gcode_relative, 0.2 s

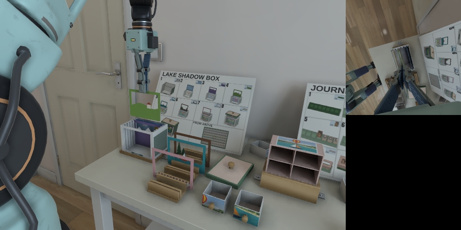R 582 207 246, -2 -1 -100, 100 -1 -2, 1. Base. Camera -20 -228 400, 83 45 -33, 47 -88 1

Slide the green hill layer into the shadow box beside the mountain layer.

G91 G1 X1.4 Y1.4 Z-5.4 A0.0 B0.0 C0.0 S0.0
